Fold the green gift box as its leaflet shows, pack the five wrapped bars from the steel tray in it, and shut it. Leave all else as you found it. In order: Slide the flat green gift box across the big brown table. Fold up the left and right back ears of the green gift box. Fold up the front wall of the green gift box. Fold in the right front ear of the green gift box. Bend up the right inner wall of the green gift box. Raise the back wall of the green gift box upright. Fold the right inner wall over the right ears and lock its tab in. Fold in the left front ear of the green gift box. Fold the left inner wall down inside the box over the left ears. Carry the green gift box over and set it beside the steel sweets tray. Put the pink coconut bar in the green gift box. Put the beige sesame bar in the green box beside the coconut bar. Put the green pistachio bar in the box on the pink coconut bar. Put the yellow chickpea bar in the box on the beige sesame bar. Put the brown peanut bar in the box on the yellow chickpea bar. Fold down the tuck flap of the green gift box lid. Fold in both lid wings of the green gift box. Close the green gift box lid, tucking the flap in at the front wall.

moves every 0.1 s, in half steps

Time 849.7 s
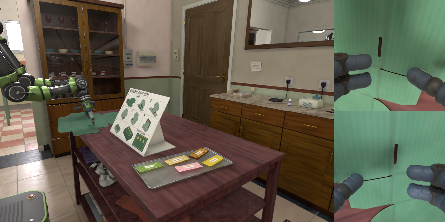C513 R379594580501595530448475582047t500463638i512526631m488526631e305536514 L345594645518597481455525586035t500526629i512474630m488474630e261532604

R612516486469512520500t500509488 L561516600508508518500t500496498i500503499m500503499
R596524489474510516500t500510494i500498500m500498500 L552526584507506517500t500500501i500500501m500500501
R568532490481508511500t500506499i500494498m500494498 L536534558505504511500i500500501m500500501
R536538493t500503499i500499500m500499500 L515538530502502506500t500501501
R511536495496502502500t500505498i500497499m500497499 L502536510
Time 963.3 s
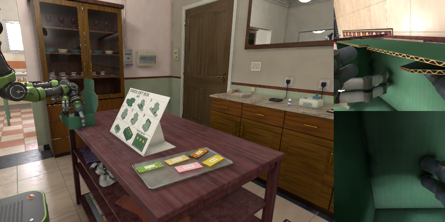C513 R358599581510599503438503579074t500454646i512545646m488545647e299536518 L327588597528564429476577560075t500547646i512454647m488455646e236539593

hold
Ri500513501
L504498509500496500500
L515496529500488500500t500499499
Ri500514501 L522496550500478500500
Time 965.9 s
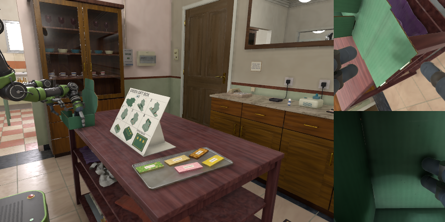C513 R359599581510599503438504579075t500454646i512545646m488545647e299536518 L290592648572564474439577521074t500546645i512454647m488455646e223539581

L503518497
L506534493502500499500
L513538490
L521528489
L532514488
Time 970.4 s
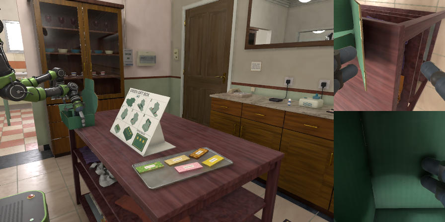C513 R359599581510599503438504578075t500454646i512545646m488545647e299536518 L297578661536583458455555571075t500547646i512454647m488455646e236538602

L494572507
L496572506
L495568504
L497548503
hold
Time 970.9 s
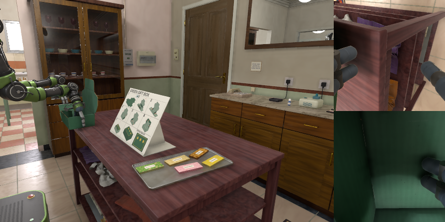C513 R359599581510599503438504579075t500454646i512546646m488545647e299536518 L296592662536583458455555571075t500547646i512454647m488455646e235538601

L498506501
hold
hold
hold
L514492481497500499500t500499499i500502500m500502500
L527482462494500496500t500494499i500505500m500505500
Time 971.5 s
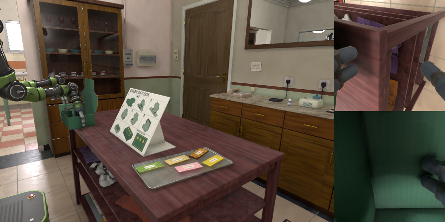C513 R359599581510599503438504579075t500454646i512545646m488545647e299536518 L297592660537583458455555570074t500546645i512455647m488456646e235539601

L535470450488502492500t500498500i500502500m500503500
L535460450484502487500m500499500
L535458450481502486500t500502500m500498500
L537458449481502486500t500501500i500499500
L539462444484502489500i500499500
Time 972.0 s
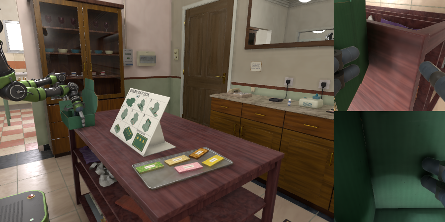C513 R359599581510599503438504579075t500454646i512546646m488545647e299536518 L305584649542574448461566564071t500545645i512457647m488457646e235539599

L539464444487500490500
L540466441
L540468441m500499501
L544476440m500498501
L542484440
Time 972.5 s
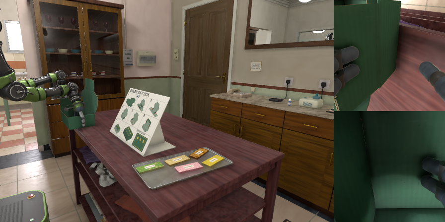C513 R359599581510599503438504579075t500454646i512546646m488545647e299536518 L314577636545571446463570561071t500545645i512457647m488456647e235539597

L536494443
Ri500516501 L531504447m500499500
L527510451
L528514453
Ri500516500 L526516454
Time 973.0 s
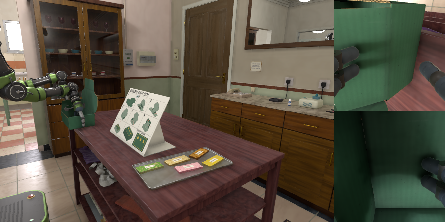C513 R359599581510599503438503578075t500454646i512545647m488545647e299536518 L321578626545571445463570561071t500545645i512457646m488456647e234539595

L528520455
L529524457i500498500m500499499
L528526459
L519520472i500497501
L509512485500500500500i500497501
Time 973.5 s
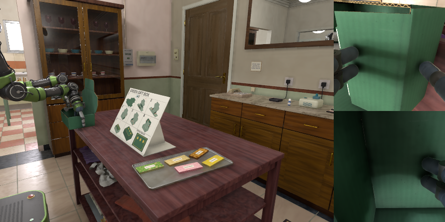C513 R359599581510599504438503579075t500454646i512546647m488545647e299536518 L326583617545570445463571561072t500545645i512456647m488456646e234539593

hold
Ri500516499
L500500500m500501501
hold
L500502500i500508500m500509501
L503504501503500501500i500511500m500512500
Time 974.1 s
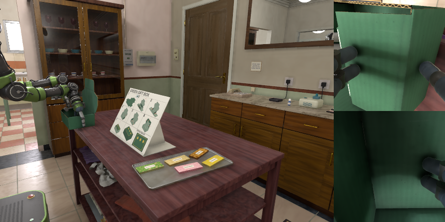C513 R359599581510599503438504579075t500454646i512546646m488545647e299536518 L326583617545570445464571561070t500545645i512456647m488459647e234539593

L503506501506500504500m500512500
L503510501509498505500i500512499m500512499
L503512501509498507500i500512499m500512499
L500514500512498508500t500499500i500501500m500501500
L500514500513500510500t500493499i500502499m500502499
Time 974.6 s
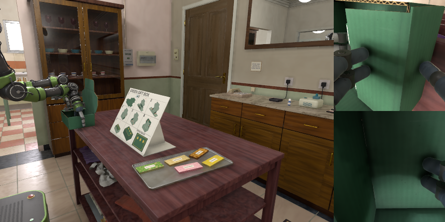C513 R359599581510599503438504579075t500454646i512546646m488545647e299536518 L326585618542576450460565565059t500544645i512467647m488469647e234539593

Ri500515500 L500514500513498510500
L502514499510498509500t500495500
L502512499512498508500t500495500i500505500m500506499
L500514500512500508500i500505500
Ri500515501 L499514498512500508500i500506500m500507500
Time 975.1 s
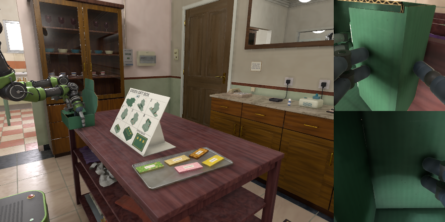C513 R359599581510599503438504579075t500454646i512546646m488545647e299536518 L326588618538582458456556570050t500536645i512468646m488471646e235539593

L499516498510500509500t500497500i500506499m500507499
L501516497510498509500t500497500i500506499
L502516499510498509500t500496500m500506499
L500516500510498509500
Ri500515500 L500516500510500509500
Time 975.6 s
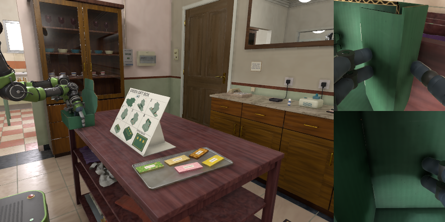C513 R359599581510599504438504579075t500454646i512546647m488545647e299536518 L326590618533588465452547574042t500533644i512473646m488475646e236539593

L500518500509500507500
L500518500508500508500m500503500
L500516500507498506500
L500516500507498506500t500497500i500504500m500504500
L500516500509498505500t500496500i500505500m500505500
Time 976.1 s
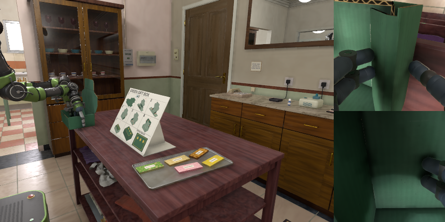C513 R359599581510599504438503579075t500454646i512546647m488545647e299536518 L326593618529591471450541576037t500531644i512476645m488478645e238539593

L500516500509500507500t500495499m500505500
L498516501509500507500t500494499i500505500m500506500
L498516501508500508500t500494499i500505500m500507500
L498516501508500508500t500493499i500505499m500507499
L500516500507500506500t500493499i500506499m500508499
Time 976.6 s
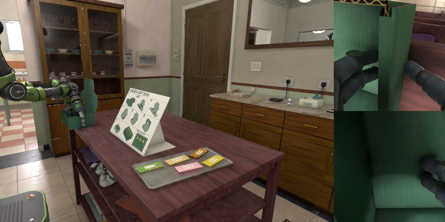C513 R359599581510599503438504579075t500454646i512546647m488545647e299536518 L326595619524594477448533579023t500523643i512482645m488484645e239539593

L500516500507498506500t500493499i500506498m500508498
L499514498t500493499i500506499
Lt500497501i500503500m500505500
L499512498501500502500t500500501i500501500m500503500
Lt500502502i500500501m500502501
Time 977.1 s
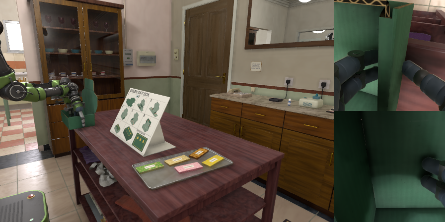C513 R359599581510599504438504579075t500454646i512546647m488545647e300536518 L326596619523595481447529579021t500522643i512483645m488484645e240539593

Lt500503502i500499501m500501500
Lt500504501i500498501
L499508498t500500501i500501500m500503499
L495504498500500491500t500490497i500507498m500509497
L491504495500502485500t500483494i500512495m500514495
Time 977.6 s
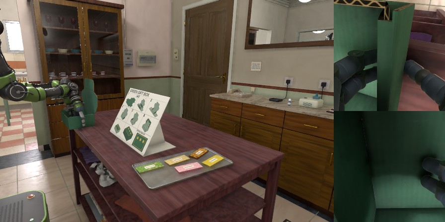C513 R359599581510599504438503579075t500454646i512546647m488545647e299536518 L326597619524595481447529580024t500525645i512483646m488484645e239539593

Ri500514500 L490502498494502481500t500483493i500512495
L491502500488502483500t500482493i500514495m500516494
L490502502483502486500t500481493m500517494
L493500503481504486500i500515495m500518493
L491500504480504485500i500517493m500519492
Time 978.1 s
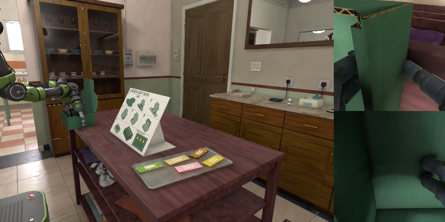C513 R359599581510599503438503578075t500454646i512546646m488545647e299536518 L325597619534590473452541578021t500522643i512483646m488484646e233539592

Ri500513500 L493500503480504485500t500481493m500520491
L493500505481504486500i500519492m500521490
L493500505484504487500
L494500502488502492500t500480493i500517493m500520491
Lt500480492i500516493m500519491
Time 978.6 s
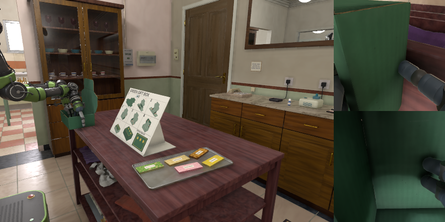C513 R358599581510599503438503578075t500454646i512546646m488545647e299536518 L324597620541583462458554573011t500518642i512489644m488490644e231539591

Ri500512500 L496500502500500500500
L496500502505500502500t500479491i500515493m500519491
L497498499509498505500
Ri500511501 L497498499509498507500
L498498501509498505500
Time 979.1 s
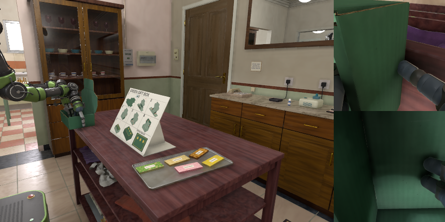C513 R358599581510599503438503578076t500454646i512547646m488545647e299536518 L324597620539585466456550575010t500517642i512489644m488490644e231539591

hold
Ri500510502 L498500501
L498500501500500500500
Ri500509502
R497516499 Lt500480492i500516494m500520491
Ri500509501 L499500498503500503500t500485495i500512496m500516493
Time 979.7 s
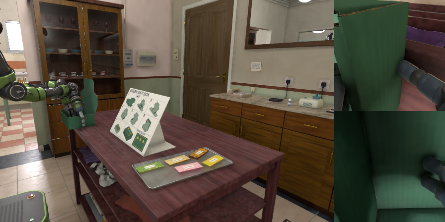C513 R358599581510599504438503578075t500454646i512547647m488545647e299536518 L324597620538587468455548576010t500517643i512490644m488491645e231539591

L499502498510498509500t500491497i500508497m500512495
Ri500508501 L500504496516496513500t500494499i500504499m500509497
L502506495520496515500t500497500i500501500m500506498
L504508494522496516500t500499501i500499501m500504499
L504510494522496516500t500500501i500498501m500502500
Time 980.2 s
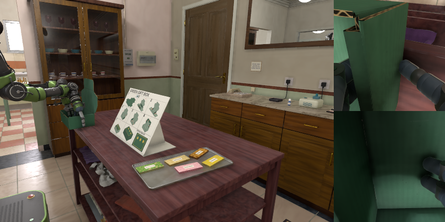C513 R358599581510599504438503578075t500454646i512547647m488545647e299536518 L324598620530593481449533580012t500519644i512489645m488491645e233539592

Ri500507501 L504508494517498514500t500501500i500497501m500501500
L502506495510498509500t500502500m500500501
Lt500502500m500499500
Lm500498501
Ri500507501 Lm500499501
Lt500498501i500496501m500492501
